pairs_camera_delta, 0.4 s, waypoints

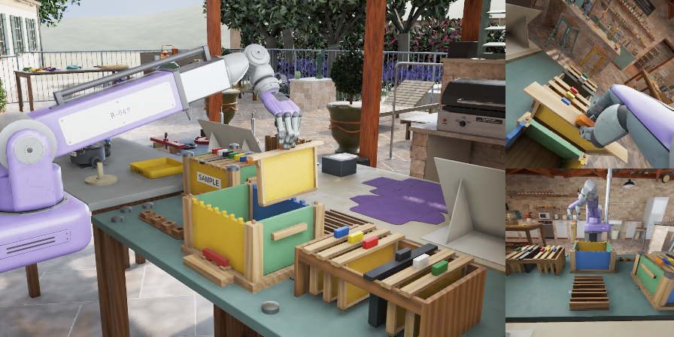R 89 -64 1279, 1 97 25, 64 18 -74, 9, tips 14 34 123, 22 57 122, 4 58 123, -12 66 120, -28 68 108. Base. Camera 1398, 0 -97 -25

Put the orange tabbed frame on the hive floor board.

position x=-24 y=-6 z=+20 rotation rx=+0.2 ry=-0.1 rz=+0.4 grip=-9 thumb thumb_x=+0 thumb_y=+10 thumb_z=-3 index index_x=+0 index_y=-7 index_z=-2 middle middle_x=+0 middle_y=-5 middle_z=-2 little little_x=+0 little_y=-1 little_z=+0 | base forward=+0 left=+0 turn_left=+0.0
